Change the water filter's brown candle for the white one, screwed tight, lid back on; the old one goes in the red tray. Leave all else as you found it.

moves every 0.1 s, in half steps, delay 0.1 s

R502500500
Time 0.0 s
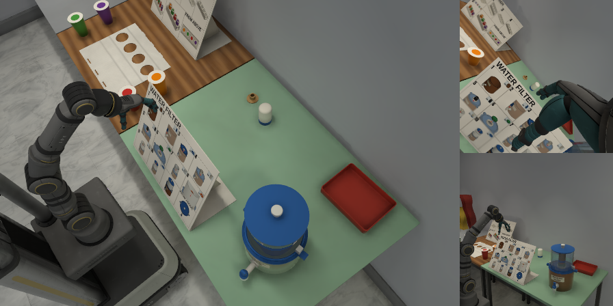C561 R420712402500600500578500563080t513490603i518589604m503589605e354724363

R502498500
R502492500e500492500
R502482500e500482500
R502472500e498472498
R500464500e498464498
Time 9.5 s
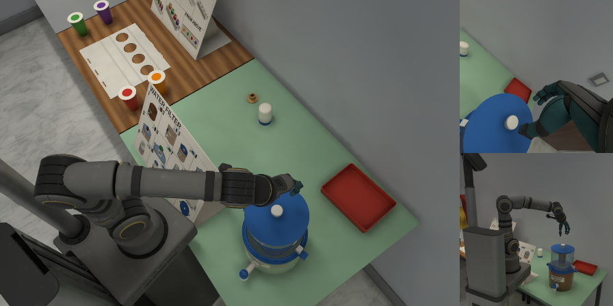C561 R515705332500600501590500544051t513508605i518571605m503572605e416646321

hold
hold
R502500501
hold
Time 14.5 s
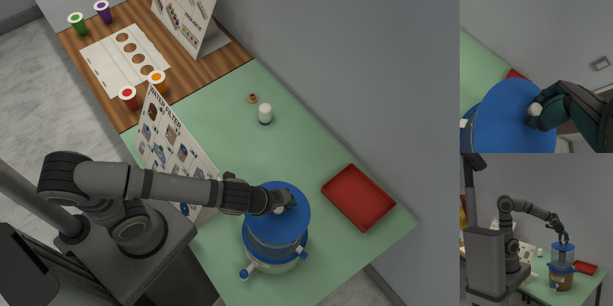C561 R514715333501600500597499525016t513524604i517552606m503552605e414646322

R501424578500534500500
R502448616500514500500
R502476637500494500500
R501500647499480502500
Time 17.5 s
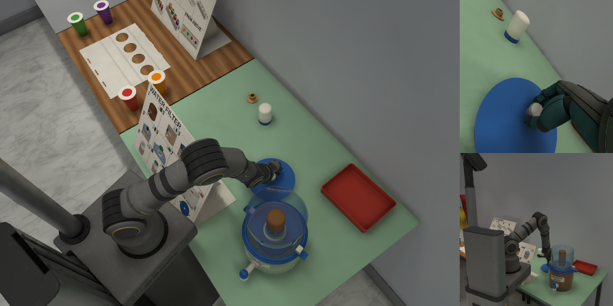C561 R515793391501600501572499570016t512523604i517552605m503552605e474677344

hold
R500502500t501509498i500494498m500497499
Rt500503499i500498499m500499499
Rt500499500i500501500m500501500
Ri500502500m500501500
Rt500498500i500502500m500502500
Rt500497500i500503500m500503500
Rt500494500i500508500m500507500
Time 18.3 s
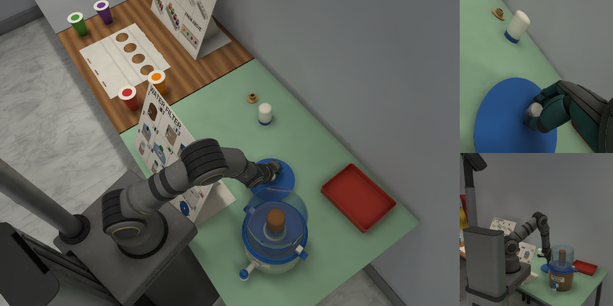C561 R515793391500600500572499570020t513521604i518553605m504555605e474677344

Rt500487500i500516500m500512500
Rt500479500i499523499m500516500
Rt500474499i499527498m500517500
Rt501477497i500521497
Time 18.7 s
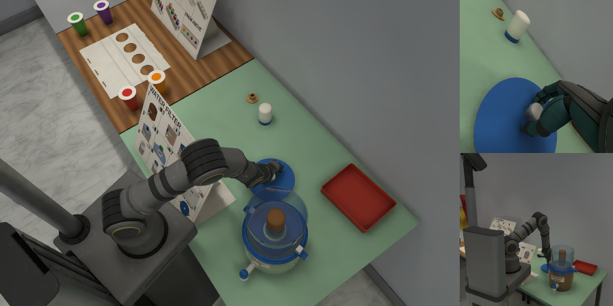C561 R515793391500600500572499569056t513503605i517575605m504570605e474677344

R500500500t500490499i501504500m500510500
R500494500500502500500t500504500i501495501m500507500
R500468500500522500500t500510502i500492502
R501436498500542500500t500509501m500501500
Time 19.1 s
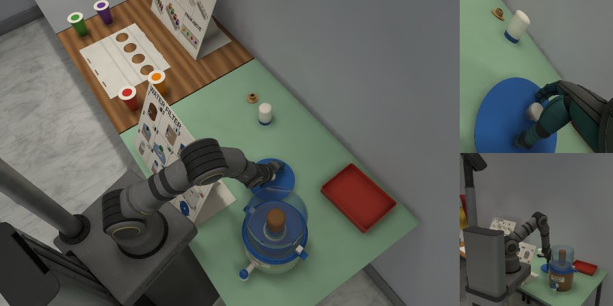C561 R515792391500600500574500567069t513497604i518579605m503580605e473675345

R501416496498556499500m500498500
R500412492498560499500m500497500
R501412490498560499500
R502418488500556500500
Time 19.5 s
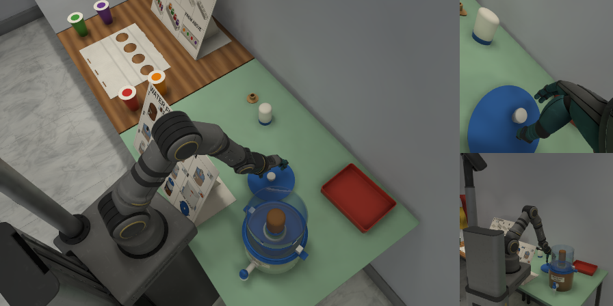C561 R515777389500600499593500536062t513502604i517577605m503577605e455663358

R500426487500552500500
R500432487500548500500
R501430490500546500500e365536592
R504420487501552498500e371556586
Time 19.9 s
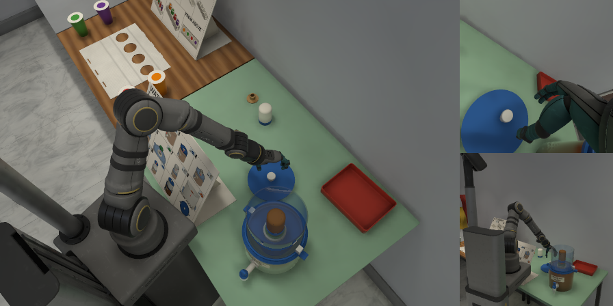C561 R515764387499600500600501506062t513502604i517577605m503577605e433663373

R505396478498570499500e375582581
R504370472498586499500e394596572
R501352471497598497500e434592557
R500352465497602497500e485570541
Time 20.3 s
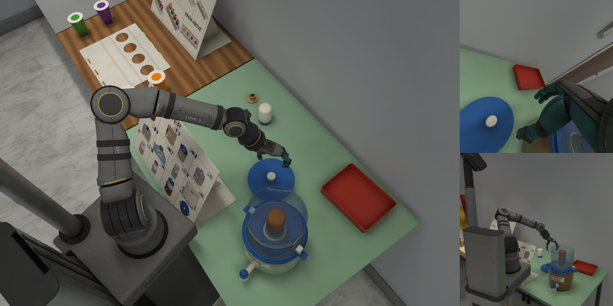C561 R515743382499600501591501458062t513502604i517577605m503577605e414678386

R500362452496608499500e533548529
R503380430497612501500e567530519
R503410403497614501500e589520509
R502440377497612501500e601514500
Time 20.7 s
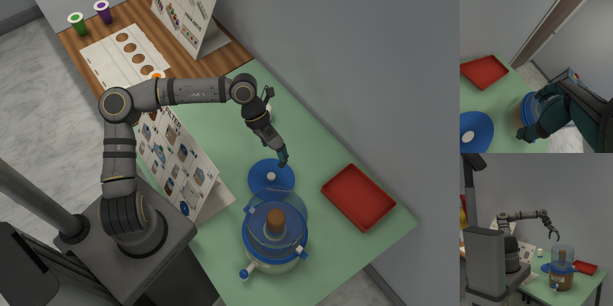C561 R515721371501600501544501410062t513502604i517577605m503577605e423684389

R503470361497610501500
R503488354497604501500
R503498356497598501500
R500504370499588502500
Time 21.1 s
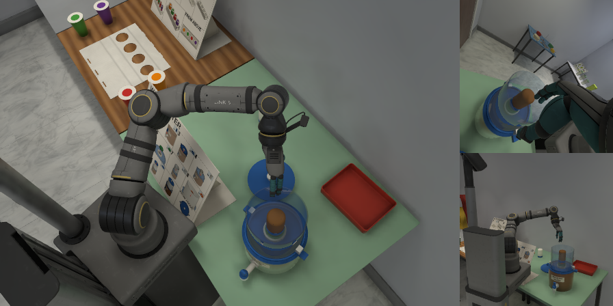C561 R515717345500600500479500402062t513502604i517577605m503577605e442686386

R500514406500572500500
R501522444500552500500
R501518477498530499500
hold
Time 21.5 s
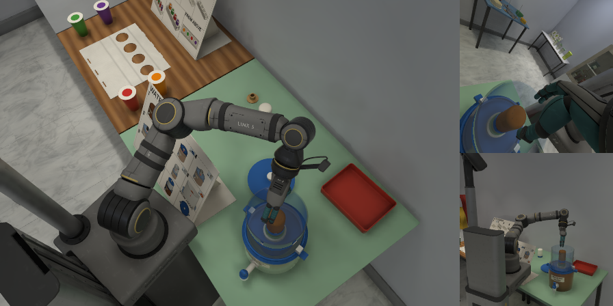C561 R514720332500600500444500417062t513502604i517577605m503577605e454688381

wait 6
R502498501
hold
hold
hold
R501524498500534500500e526504485
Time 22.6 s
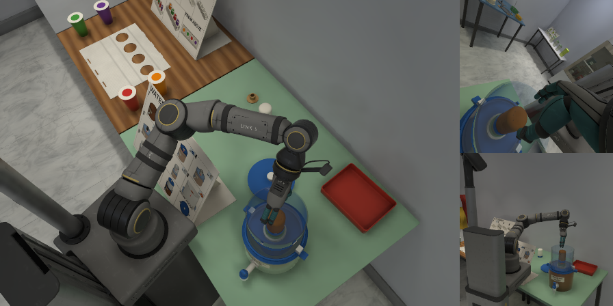C561 R514720332500600499443500418062t513502604i517577605m503577605e454688381

R501550498502570501500e545492464
R501570496502598501500e560478441
R501572498500606500500e559468430
R498564499500598500500e550472434
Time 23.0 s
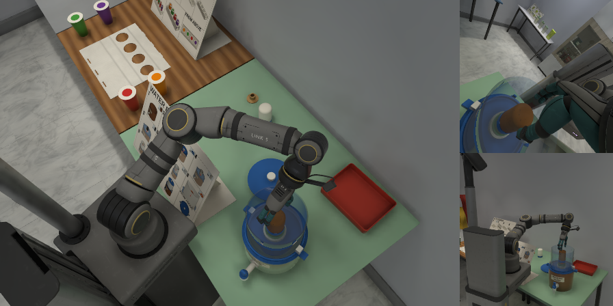C561 R514729332500600500414500449062t513502604i517577605m503577605e463685372

R500552500500580500500e538488451
R500532500500548500500
R500514500500522500500
hold
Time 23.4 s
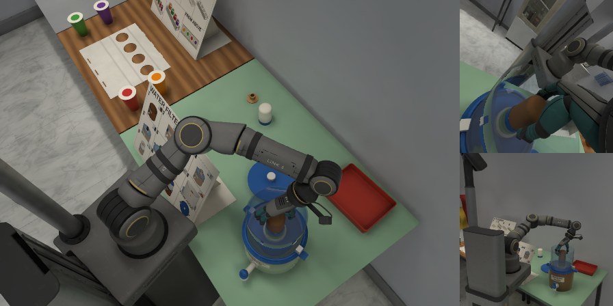C561 R514738332500600499400500492062t513502604i517577605m503577605e468684365

hold
hold
Rt500506500i500494500m500495500
hold
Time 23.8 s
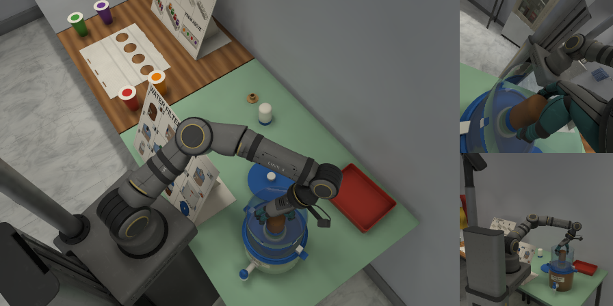C561 R514738332500600500400500493061t513503604i517576605m504576605e468684365

Rt500506500m500495500
Rt500505500i500495500m500495500
Rt500505500i500495500m500495500
Rt500505500i500495500m500495500
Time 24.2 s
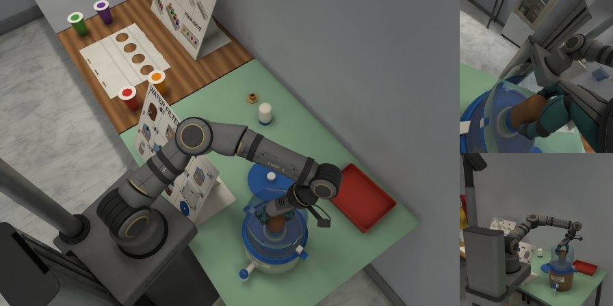C561 R514738332500600500400500493047t513509604i517569605m504570605e468684365

Rt500504500i501500500m500495500
Rt500499500m500500501
Rt500508500i500494500m500498500
Rt501516498i499488499m500495499
Rt501523496i499485498m500492498
hold
Rt502523495i500485497m500491498
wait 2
R500500500500490500500
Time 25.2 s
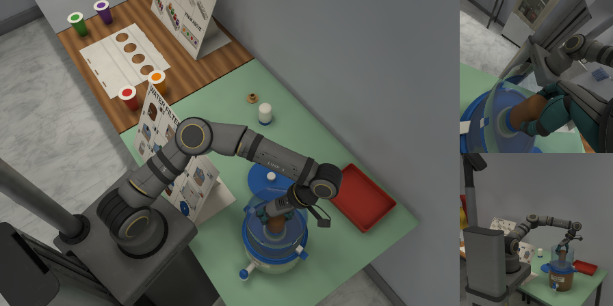C561 R514738332500600500400500493042t513512604i518567605m503567605e468684365

R500500500500476500500
R500500500500458500500
R500500500500446500500
R500498500500438500500t497522495
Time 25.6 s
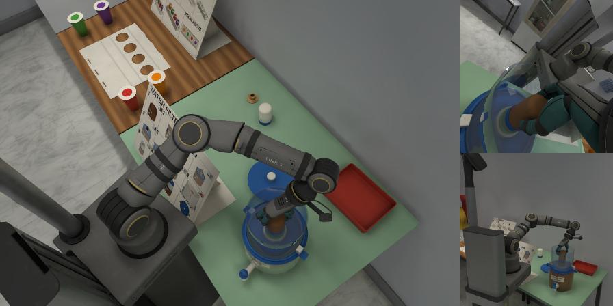C561 R514738332500600500404500472042t517512604i518568605m502566605e465683368

R501498498500440500500
R503500499500458500500t494522495i500484498
hold
hold
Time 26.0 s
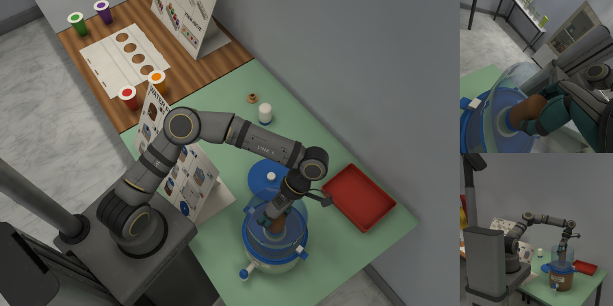C561 R514738332500600500416500446042t513512604i518567605m503567605e461681371

hold
hold
R499500502500472500500
R499500502500442500500
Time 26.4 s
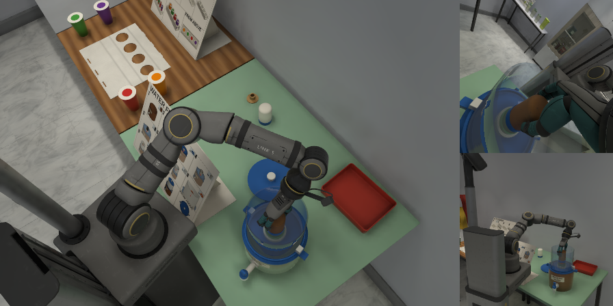C561 R514738332500600500418500443042t511512604i519567605m503567605e460680372

R499498502500406500500
R499498502500386500500
R499498502500372500500t502522495i499485497m501492498
R499498502498368499500
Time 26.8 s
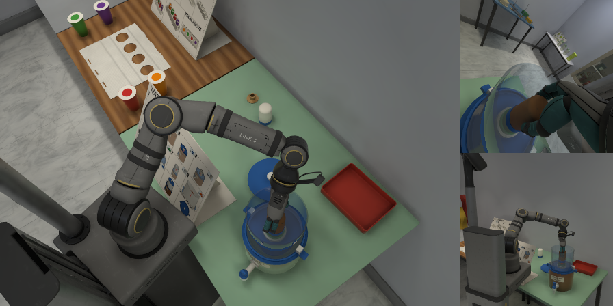C561 R514738332500600500470500404042t511512604i519567605m503567605e446672376

R500498500498368499500
R500498500500368500500
R500498500500368500500
R500498500500370500500
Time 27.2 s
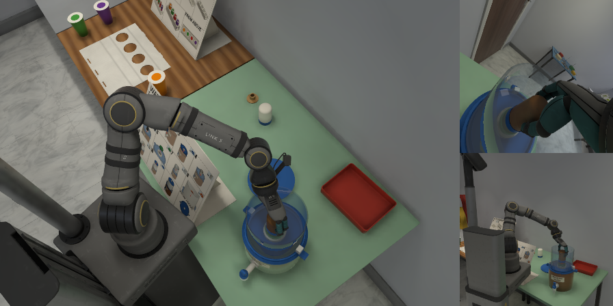C561 R514738332500600500551500414042t511512604i519567605m503567605e429658367

R500498500500380500500
R500496500500392500500t503523496i498486498
R500498500501406498500e491464372
R500500500500424500500
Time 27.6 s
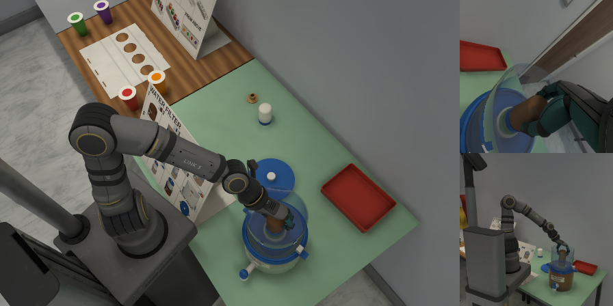C561 R514738332500600500595500468042t512512604i518567605m503567605e423647343

R501500498500440500500
R503500499499448502500
R501500498500450500500
R501500498500446500500
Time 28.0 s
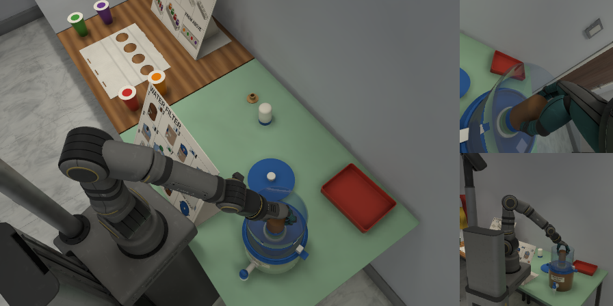C561 R514738332500600500600500504042t513512605i518567605m503567605e424646333

R502500501500432500500
R502500501500418500500
R502500501500404500500
R502500501500388500500e557516417
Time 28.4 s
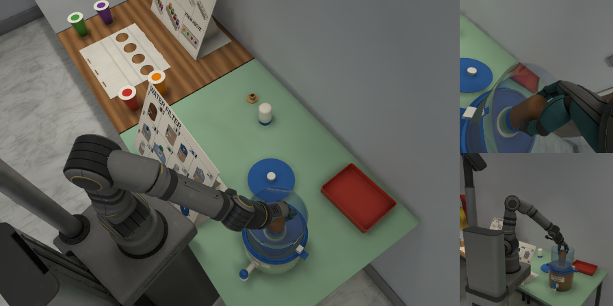C561 R514738332500600500587500549042t514512605i518567605m503567605e430646327

R502500501500376500500e564532380
R502498501503370499500e568554356
R503498499503368499500t500523495
R503498499500368500500
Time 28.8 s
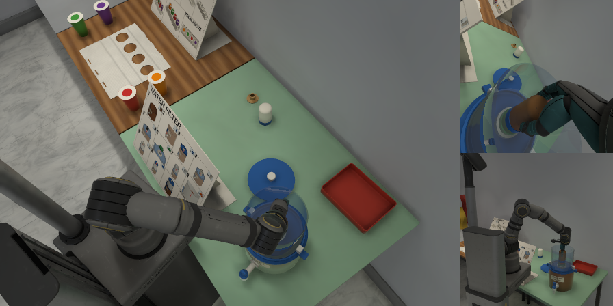C561 R514738332500600501525499597042t513511605i517567605m503566605e442654305

R503500499498368499500
R502500501498370499500e591568482
R502500501498370499500
R502498501498370499500
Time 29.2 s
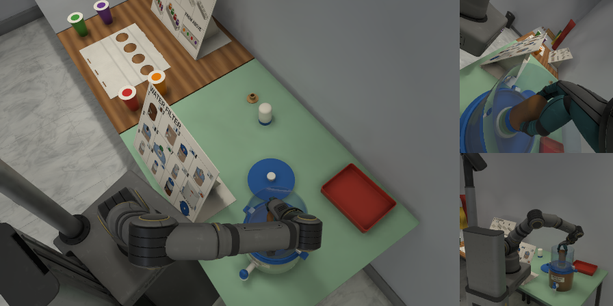C561 R514738332500600501446499584042t513512605i518567605m503567605e458667299

R502498501498368499500e570548536
R502500501498368499500
R502498501498376499500
R502498501498392499500e524508537
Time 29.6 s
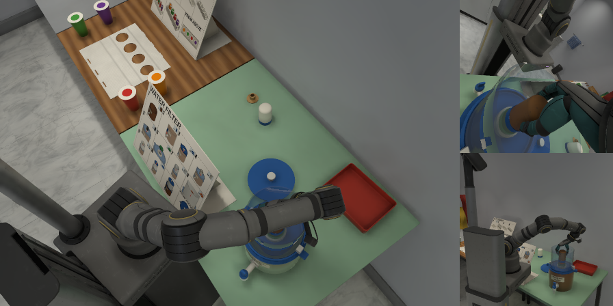C561 R514738332500600501402499517042t513512605i518567605m503567605e469675305

R502498501496420499500
R500498500496454499500
hold
hold
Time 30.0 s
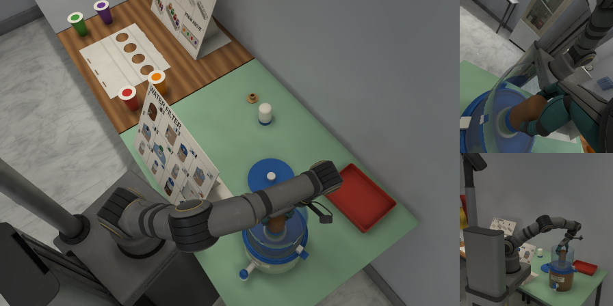C561 R514738332499600500402499481042t513512605i518567605m503567605e470675308

hold
R500498500500502500500t500514498i500491499m501495500
R500500500500504500500t500502500i500498500m500499500
R500500500500506500500t500499500i500501500m500501500
R502500501500510500500t500499500i500502500m500502500
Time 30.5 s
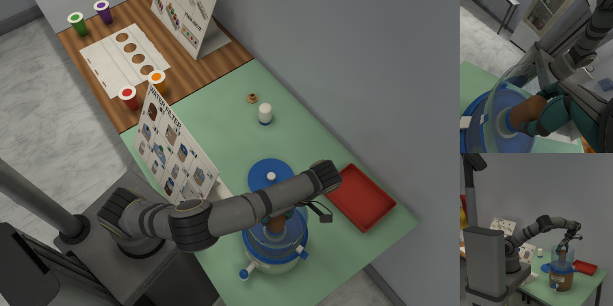C561 R514738332499600500402499482044t512510605i518567606m503567605e470675308

R502500501500532500500t500499500i500502500m500502500
R500500500500560500500t501498500i500503500m500503500
R500500500500594500500t501493500i499507500m500507500e479490473
R500498500500616500500i500507500m500507500
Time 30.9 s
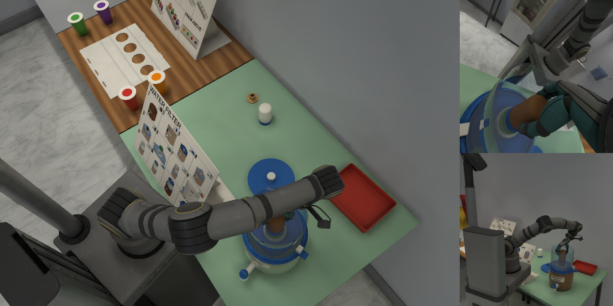C561 R514738332500600500400500507049t512508605i518570606m503570605e469675305

R500498500500630500500t500495500i500504500m500505500
R500498500500634500500e433456460
R500498500500634500500
R499498502500634500500e411434491
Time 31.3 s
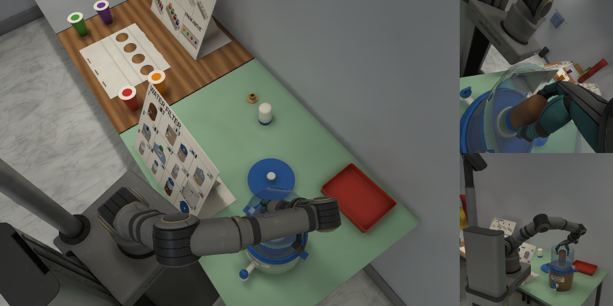C561 R514738332500600500437500577060t513503605i518576606m503576605e458667299

R499498502503634499500
R499498502503636499500e401426536
R499500502501636498500
R499500502500634500500
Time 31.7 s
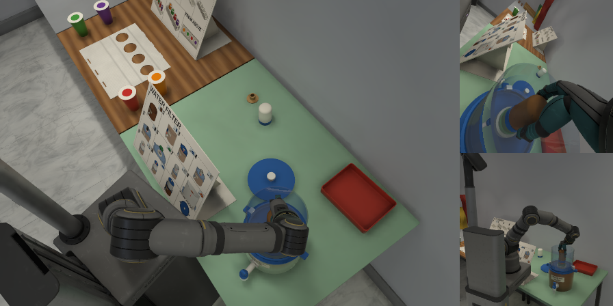C561 R514737332500600501517499599061t513502605i518576606m503576605e441655304

R499502502500634500500e422444623
R500502500500634500500
R501502498500634500500e442478666
R503502499500632500500
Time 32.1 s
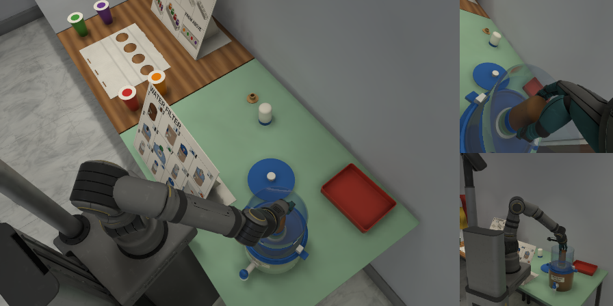C561 R514737332500600500585500552061t513502605i518576606m503576605e428646329

R504498501500626500500
R501500503500622500500e474570714
R501504504500618500500e486608713
R501504503498620499500e498640690
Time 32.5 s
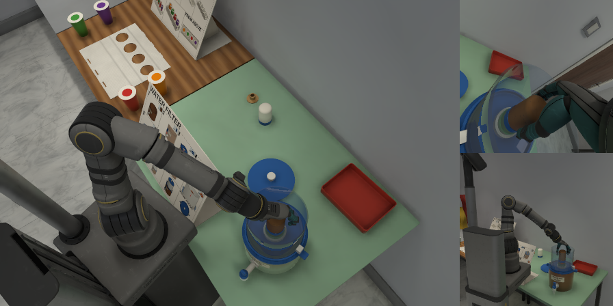C561 R514737332500600501597500475061t513502605i518576606m503576605e424656365

R502502501497624501500
R503500499497630501500
R503500499498634499500
R503500499500634500500
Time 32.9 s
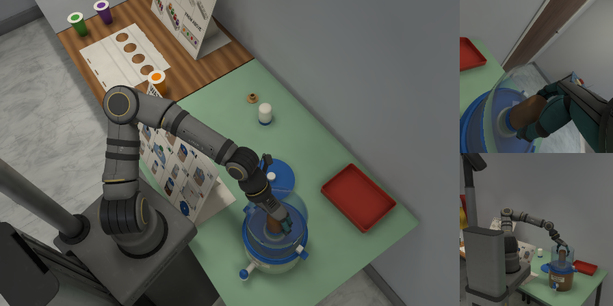C561 R514738332500600500550500414061t513502605i518576606m503576605e431686389

R501500498500634500500
R501500498500634500500
R501498498500634500500e617536459
R502498501502634501500e614510441
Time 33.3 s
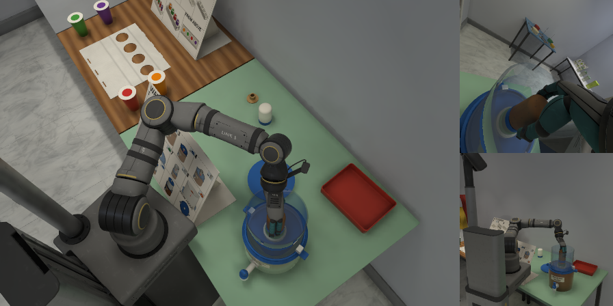C561 R514738332500600499468499405061t513502605i518576606m503576605e450697386

R502498501502634501500e602462421
R503498499502634501500e584424405
R503494499503624499500e564418402
R502492501503606499500e544432413
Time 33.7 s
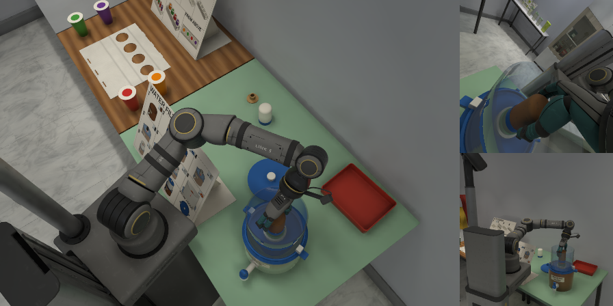C561 R514739332499600499408499462061t513502605i518576606m503576605e466688371

R501492503503574499500e525454439
R501494503503540499500e511472466
hold
R502498501500502500500
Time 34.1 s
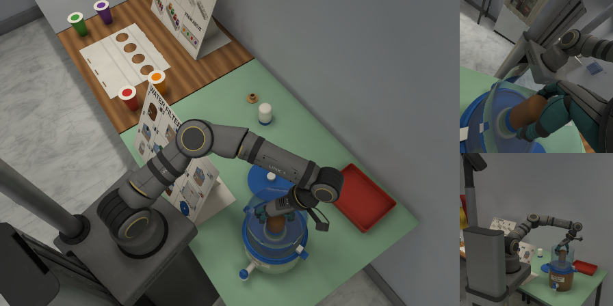C561 R514738332499600500400499504061t513502605i518576606m503576605e469682363

hold
hold
hold
Rt500504500i500496500m500495500
hold
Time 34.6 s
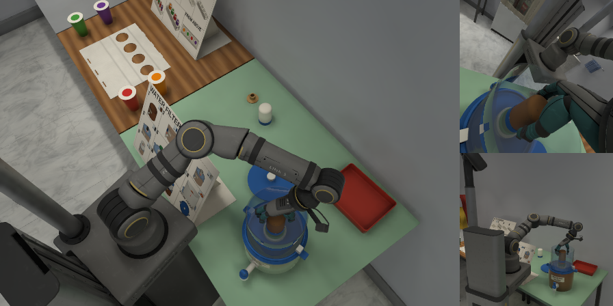C561 R514738332499600500400499504060t513503605i518575606m503575605e469682363

Rt500504500m500495500
Rt500504500i500496500m500495500
Rt500504500i500496500m500495500
Rt500504500i500496500m500495500
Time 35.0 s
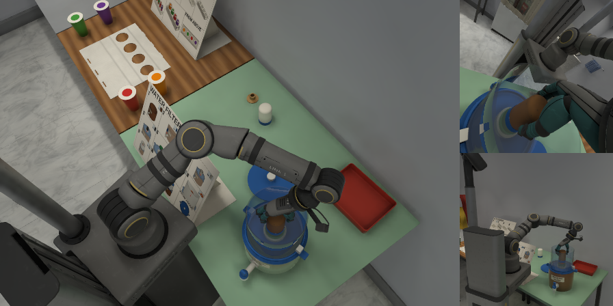C561 R514738332499600500400499504048t513508605i518570606m503569605e469682363

Rt500504500i500496500m500499500
Rt500504500i500496500
Rt500503500i500498500m500498500
Rt500510499i500494499m500495499
R500500500t501517497i499489498m500492498
Rt501519497i499488498
Rt501520496i499486498m501491498
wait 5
R500500500500472500500
R500500500500440500500
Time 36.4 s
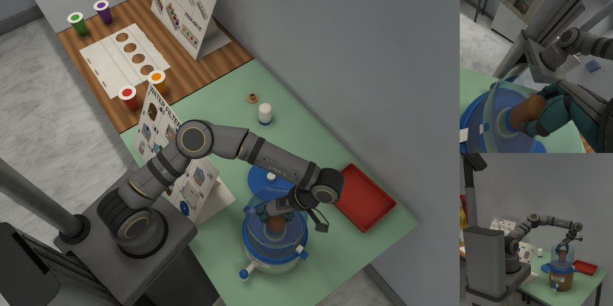C561 R514738332499600500400499503043t513511604i518567605m503567605e469682363

R500498500501404498500
R502498501500382500500
R502498501500370500500
R502498501498366499500
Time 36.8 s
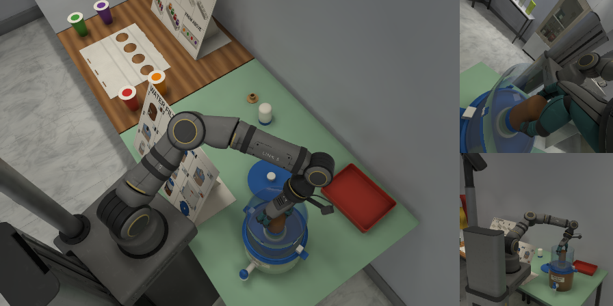C561 R514738332500600500416500445043t513511604i517567605m503567605e459677371

R500498500498364499500
R500498500498364499500e389436508
R500498500500364500500
R500498500500366500500
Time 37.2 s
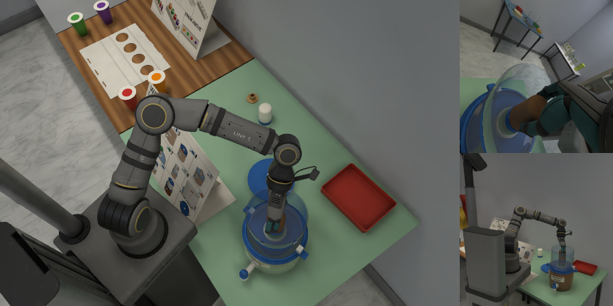C561 R514738332500600500486500401043t513511604i517567605m503566605e439666373

R500498500500364500500
R500496500498366499500
R500496500501368498500
R499496502501372498500
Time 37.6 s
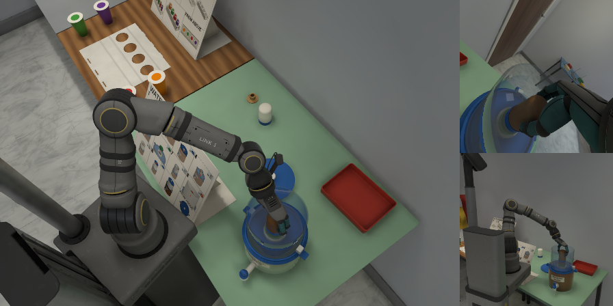C561 R514737332500600499566500425043t513511604i518567605m503566605e425652357

R499500502502396501500
R500504500500424500500
R503502499500444500500
R502498501500450500500
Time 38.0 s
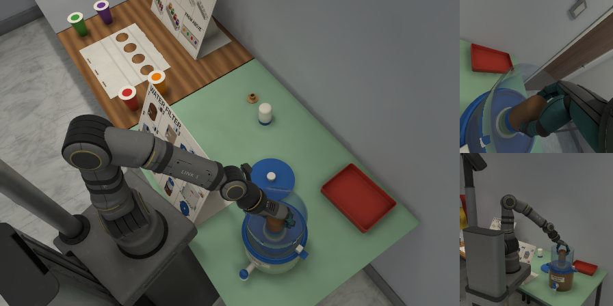C561 R514738332501600500597499477043t513511604i518567605m503566605e423646337

R501500498499450502500
R501500498499448502500
R501498498500442500500
R502498501500438500500t499520497i500487498
